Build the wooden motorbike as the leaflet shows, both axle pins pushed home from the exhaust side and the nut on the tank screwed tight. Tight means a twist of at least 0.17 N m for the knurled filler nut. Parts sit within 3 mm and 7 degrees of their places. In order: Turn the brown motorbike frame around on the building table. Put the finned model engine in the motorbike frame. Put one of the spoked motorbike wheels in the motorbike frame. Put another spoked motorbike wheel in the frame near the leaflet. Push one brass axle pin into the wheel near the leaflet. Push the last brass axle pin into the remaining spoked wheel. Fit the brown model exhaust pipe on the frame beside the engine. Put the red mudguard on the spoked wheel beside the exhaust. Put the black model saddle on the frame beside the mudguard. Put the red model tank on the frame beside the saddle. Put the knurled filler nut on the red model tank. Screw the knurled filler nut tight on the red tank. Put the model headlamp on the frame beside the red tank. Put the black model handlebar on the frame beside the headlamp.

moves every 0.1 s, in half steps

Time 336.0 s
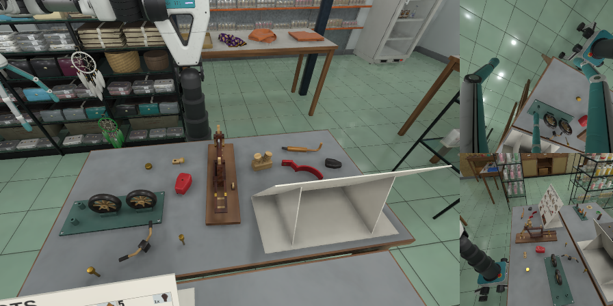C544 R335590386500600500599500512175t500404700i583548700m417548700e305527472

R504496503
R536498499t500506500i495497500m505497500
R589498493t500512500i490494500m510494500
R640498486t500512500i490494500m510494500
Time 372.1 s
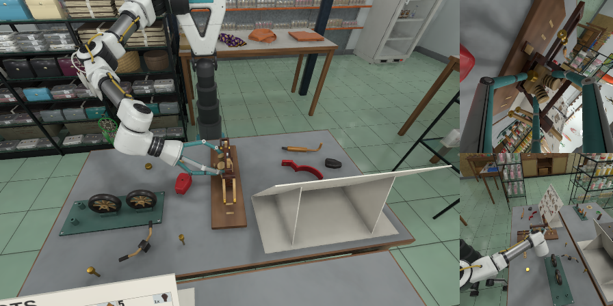C544 R489631365585552509552415507065t500470700i537526701m463521700e383564434

hold
hold
R502492504t500503500i499491497m501500499
Ri502488497e503494496
R496492502i503486497
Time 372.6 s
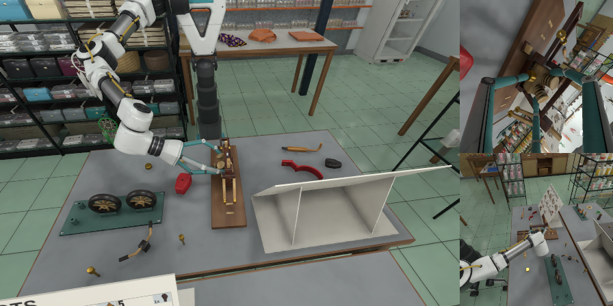C544 R489631365585552509552415507062t500473700i538518700m462521699e383564434

R492496502i498491497m503500499
R492498502i496501499m503501499
R495500503t500500499i495509501m503501500
R499500503i495514503m502501501
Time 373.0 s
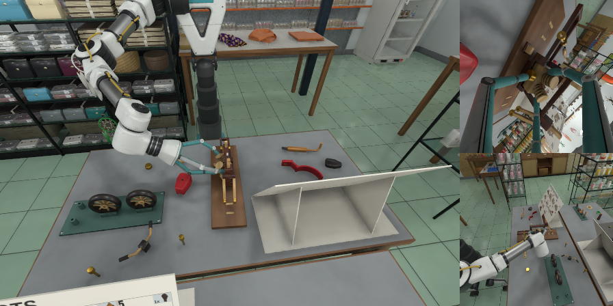C544 R488631365585552509552415507061t500473699i537516699m463523699e382563434

R501500502i494514503m503500502
Ri493514502m504497501
Rt500500501i492508501m507495501
Ri491499499m508493499
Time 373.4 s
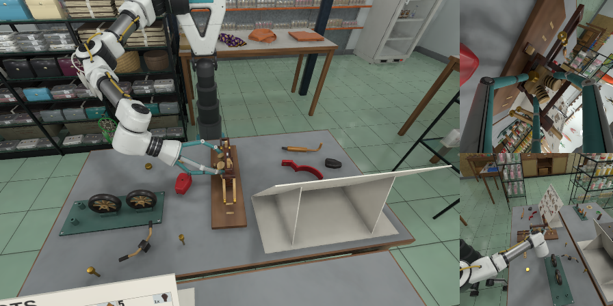C544 R488631365585552509552415507065t500473700i535530702m462521701e382564434

Ri493491497m510493497
R501494502498498505500
R501492502497498515500
R503488501496494527500
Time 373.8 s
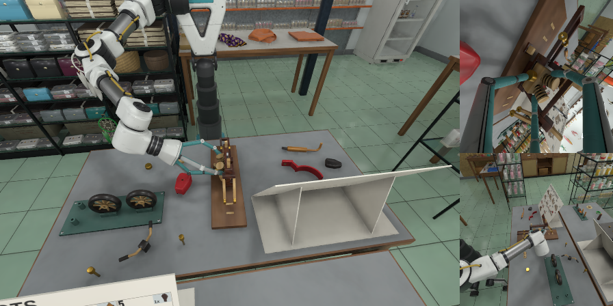C544 R488631365583554510554416508060t500473700i537522700m464515699e382563433

R505486502496494534500
R507486501496492539500
R507488501494492540500e533440473
R505488502495494537500
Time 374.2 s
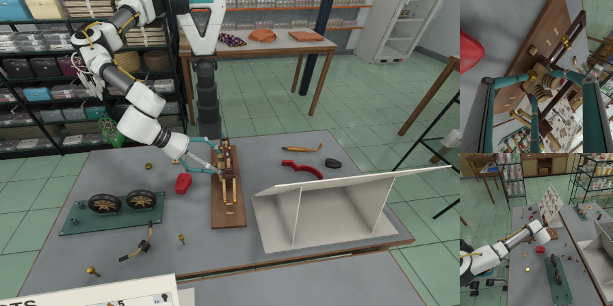C544 R488631365570570511569429512060t500473700i537522700m464515699e386554429

R503492501497496531500
R503494501498496522500
R501498502498498513500
hold
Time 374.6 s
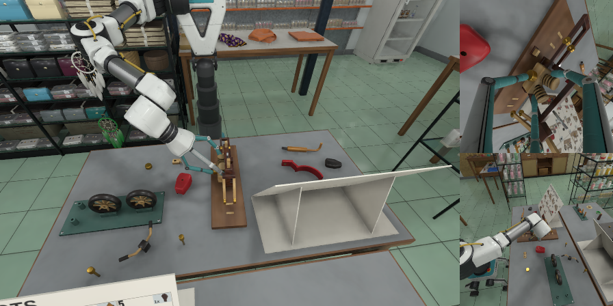C544 R487631364559580512578440515060t500473700i536522700m464515699e390548427

hold
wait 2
R506498503
R509498504500502500500
R511498503
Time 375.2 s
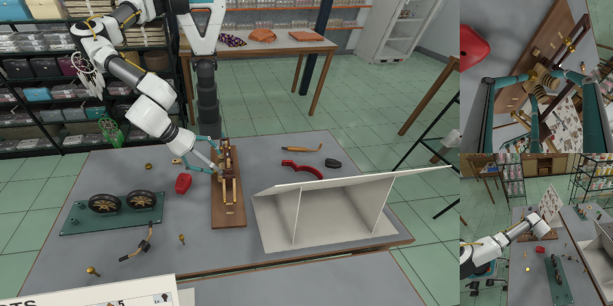C544 R488631364559580511579440515060t500473700i536522700m464515699e390548426

hold
hold
hold
Ri499500500m493504500
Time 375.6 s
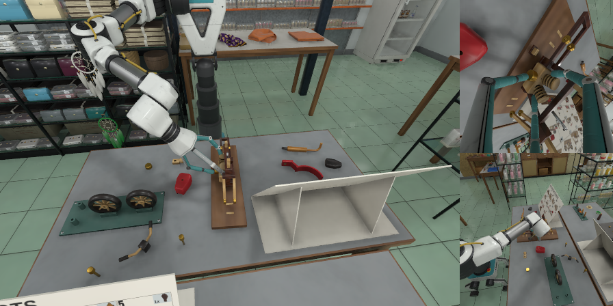C544 R488631364559580511579440515060t500473700i537522700m464515699e390548426

Ri499500500m487507500
Rm484509500
Ri499500500m494503500
Rm502499500
Ri500499500m506497500
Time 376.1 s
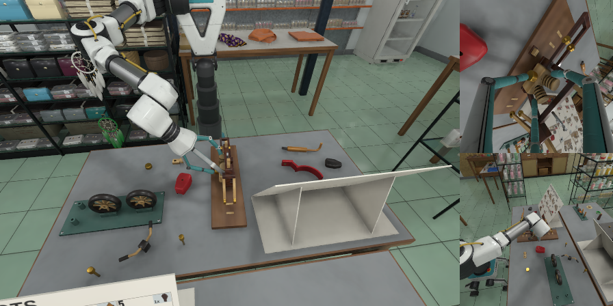C544 R488631365559580511579440515067t500473700i537522700m454521699e390548426

Rm510495500
Rm504498500
Ri499500500m499500500
Ri498501500m496502500
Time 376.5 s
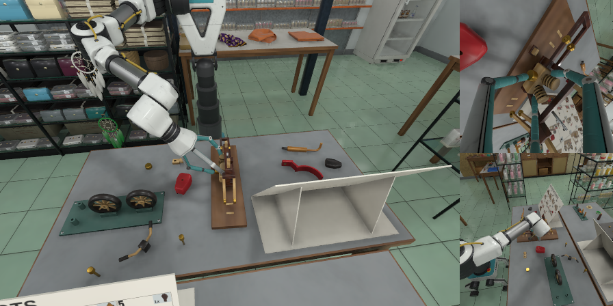C544 R488631364559580511579440515063t500473700i537522700m461517699e390548426

Ri497501499
Ri497501499m499501500
hold
Ri498500500
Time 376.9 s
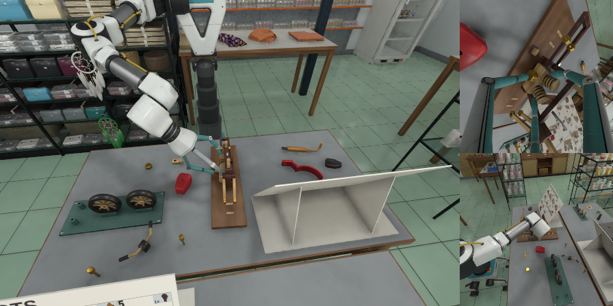C544 R488631364559580511579440515064t500473700i536523699m458519699e390548426

R499498503501500497500i499499501
R496498505502500495500i500498501
R489498506503502485500i500497501
R487500505504504473500
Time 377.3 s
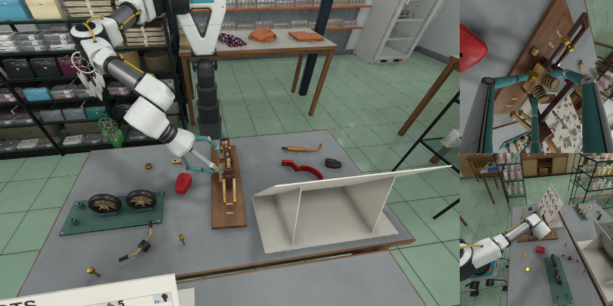C544 R488631365563577511576436514064t500473700i536521700m458519699e389549427

R484502504505504463500i500500499
R483504502507506458500i501501499m500501500
R486504503508506455500i502502499m501503500e479562525
R486504503508506455500
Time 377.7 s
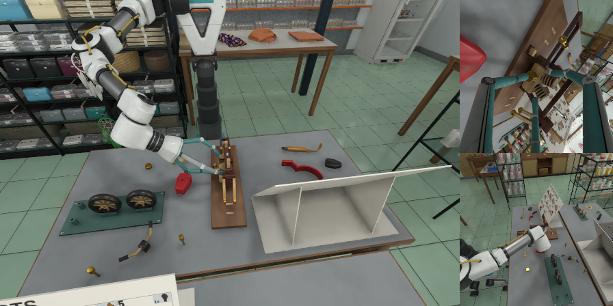C544 R486631365579560512559420509065t500473700i537522699m459521699e383558431

R492504502504504461500m501503501
R504502503502504474500i501500500
R513500502m500501500
R518496504
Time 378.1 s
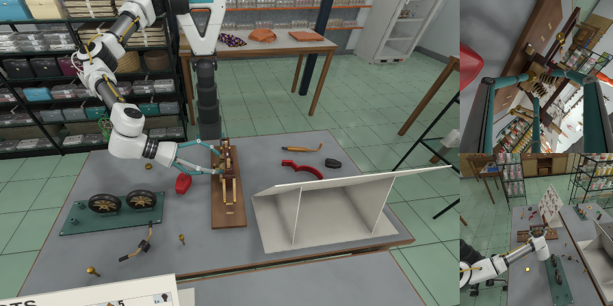C544 R487631365587548511547412506066t500473700i538522699m459523700e382565434

R518496504
R515496503t500500499
R513498502
R509498504
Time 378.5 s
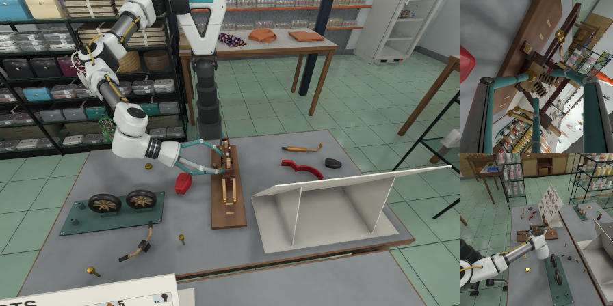C544 R489630365587547511547412506066t500473699i538522699m459523699e383565434

R506498503
Rt500501501
hold
Rt500501501
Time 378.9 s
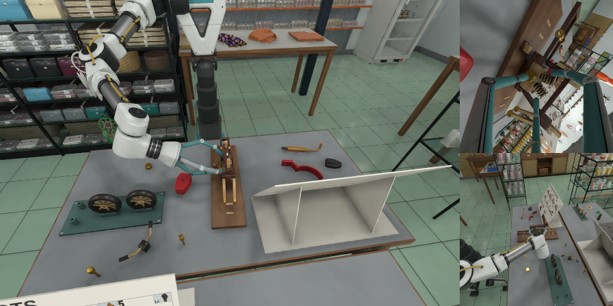C544 R489631365587548511547412506065t500474700i538522699m459523699e384566434

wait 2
R504496503t500500499
hold
Rt500499498
R504496503
hold
Rt500500501
R502496504
Rt500501501
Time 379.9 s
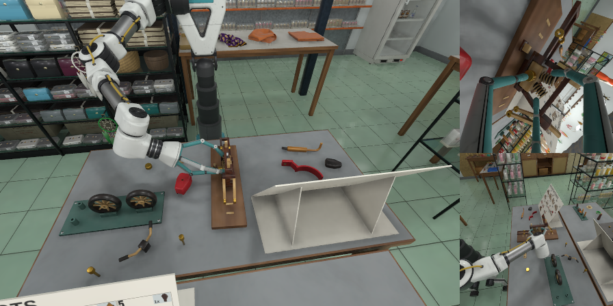C544 R490630365587548511547412506066t500473699i538522699m459523699e384565434

Rt500502502
Rt500503502
R506498503
Rt500503499
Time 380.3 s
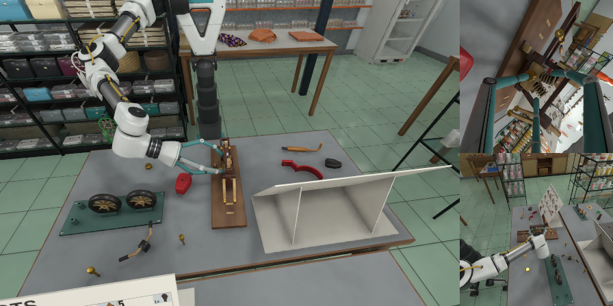C544 R489630365587548511547412506065t500474701i538522699m459523699e384565434

Rt500502498
R506496503t500501496
Rt500500496
Rt500498497
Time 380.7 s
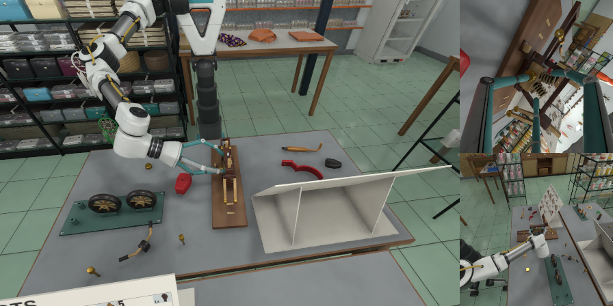C544 R490630365587548511547412506065t500475697i538522699m459523699e384565434

Rt500498501
Rt500499503
hold
Rt500501502
R499500503t500501502
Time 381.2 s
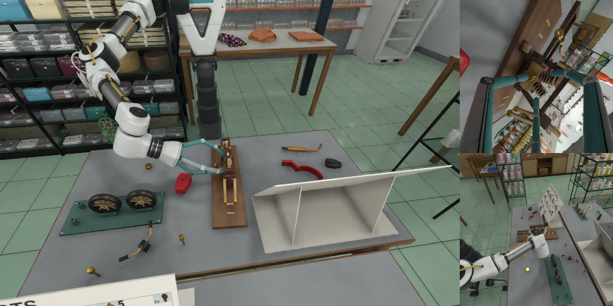C544 R490630365587548511547412506066t500473699i538522699m459523699e384565434

hold
Rt500500501
Rt500499499
Rt500498498
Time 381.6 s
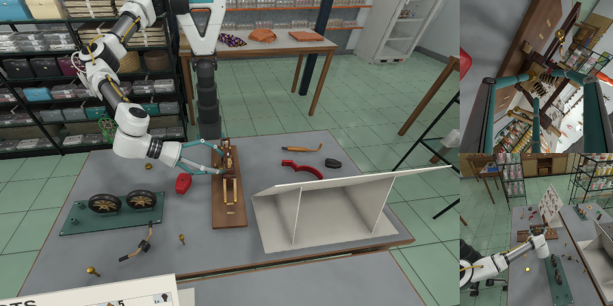C544 R490630365587548511547412506065t500474701i538522699m459523699e384566434

Rt500498497
Rt500499499
R489492501t500486501i498499500m504498500
R470486500t500483501i501501500m501499500
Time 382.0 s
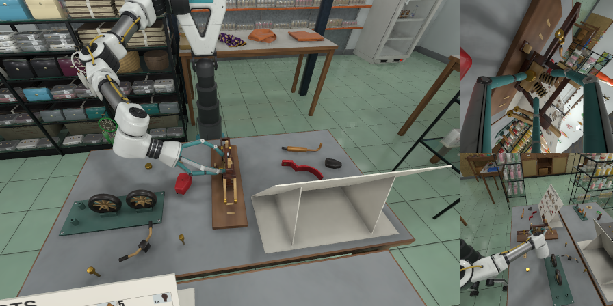C544 R489630365587548511547412506070t500464699i538522699m461522699e384566434

R452472496505502502500t500486501
R445452491512506505500e470464498
R446436484530518513500
R444428476553534526500
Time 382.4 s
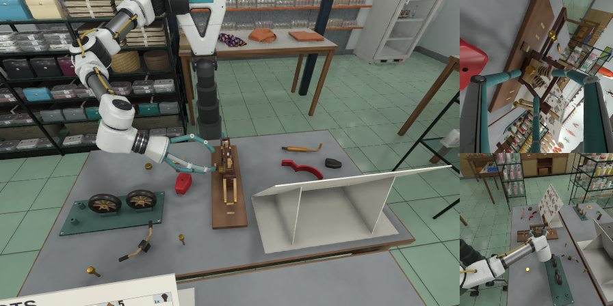C544 R480623363586550511551414495078t500454700i539523699m461522699e378561434

R444434471570548537500
R445442470577558542500
R448454471577564545500e503412480
R451462472574568544500e514412479
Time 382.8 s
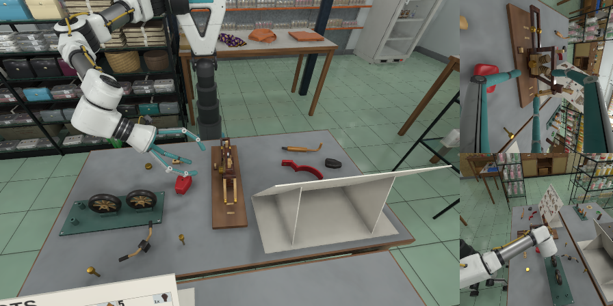C544 R471616358577563509558436450078t500454700i539523699m461522699e375547432

R454466475569570544500
R456470474566574546500
R456474474561578546500
R457476475557582546500
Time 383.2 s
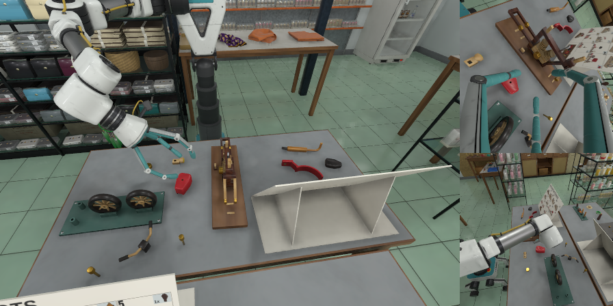C544 R462612353563578508540476411078t500454700i539523699m461522699e379533429

R460480476552584545500e539436488
R460480476547588545500e547440486
R459482474542590543500e553444485
R459484474537592544500e558450489
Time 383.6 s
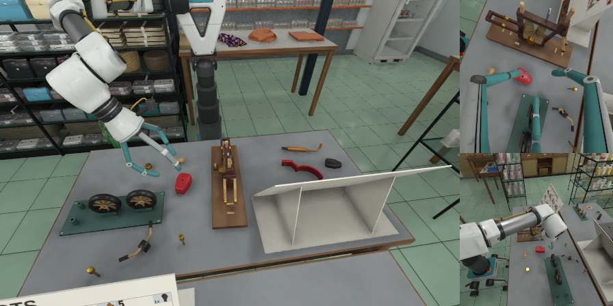C544 R453610348542591505487511401078t500454700i539523699m461522699e385522427

R457486475532594542500e558458489
R457488475527598542500e561466490
R456488474522600540500e564468493
R454488475518602538500e565480490
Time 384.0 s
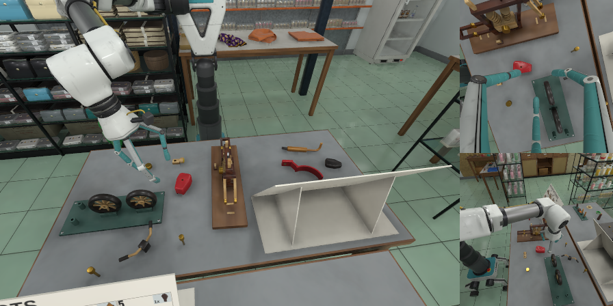C544 R445609344524597503440517422078t500454700i539523699m461522699e394515425

R453490471513604536500e558500489
R449492469507606535500e552516488
R451506472503592530500e541534487
R458524477501568522500
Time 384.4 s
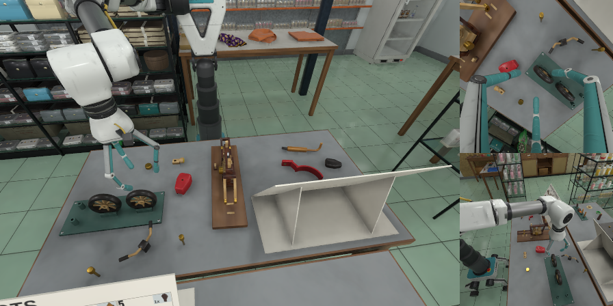C544 R434609337504600500403504475078t500454700i539523699m461522699e403515424

R471532488500540513500
R485524494
hold
hold
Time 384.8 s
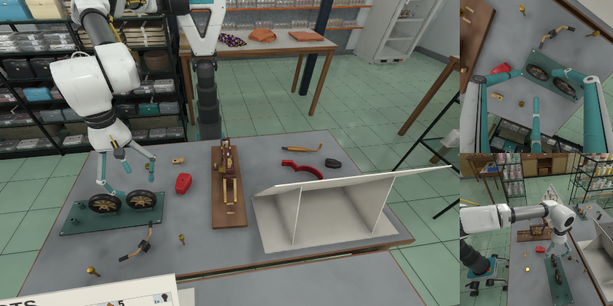C544 R431613336500600500401500487078t500454700i539523699m461522699e406520423

hold
hold
hold
R503524505498498501500
R503550505498496501500
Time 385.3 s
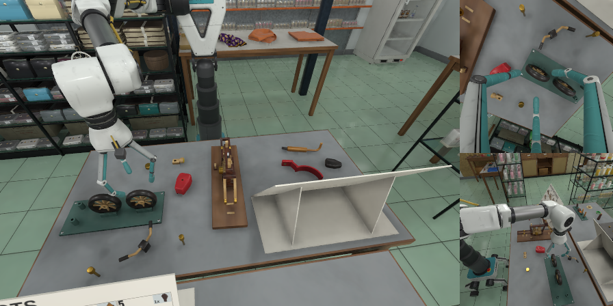C544 R431615336500600500401500486078t500454700i539523699m461522699e406520423

R503566505
R502560504
R502546504
R502532504
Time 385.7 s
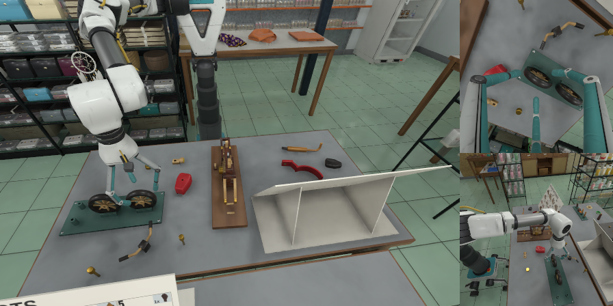C544 R431624336500600500401500485078t500454700i539523699m461522699e406526422

R500520504
hold
hold
hold
hold
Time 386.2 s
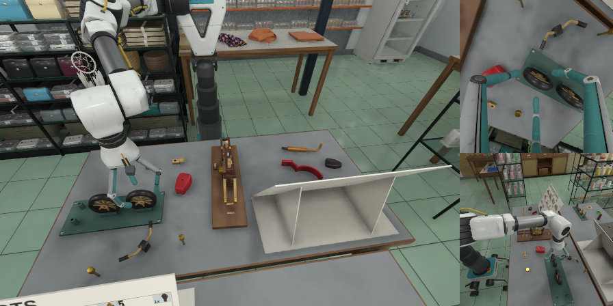C544 R431627336500600500401500485078t500454700i539523699m461522699e407528422

hold
R503496505
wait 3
R502496504i490494500m510495500
Ri489493502m511494502
